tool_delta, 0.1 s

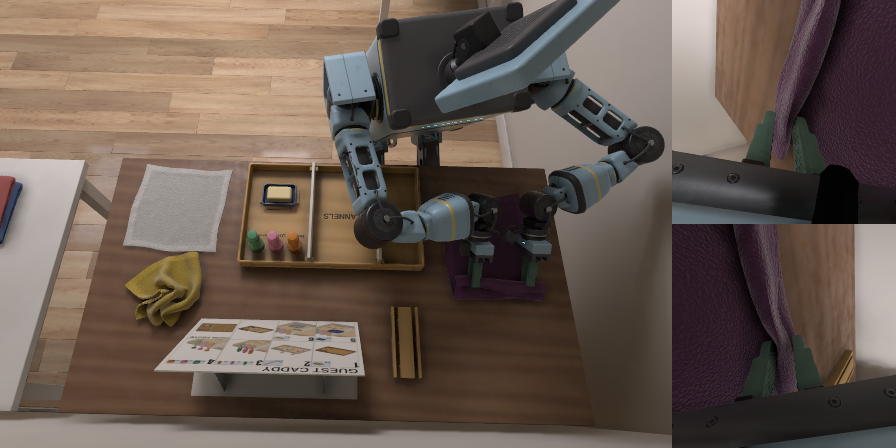R 392 1128 312, -1 62 -78, 0 -78 -62, 20. L 540 1120 313, 0 62 -79, 2 79 62, 20. Base. Camera 1157, 1 92 39, 100 -1 0

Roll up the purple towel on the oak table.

R500500495 L500500497500500500500 B500500500
